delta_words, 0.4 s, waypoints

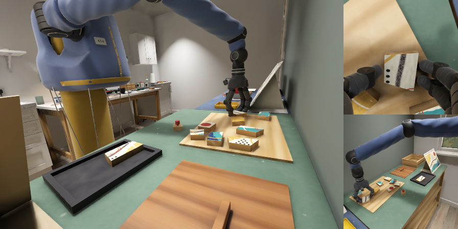R 317 204 778, -1 100 0, 89 1 46, 62, tips 0 -43 177, 15 42 178, -15 41 178. Camera 242, -2 25 97, 100 7 0

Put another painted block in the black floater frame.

R left 1 tipaway 0 close 24t500511498i500490499m500491499
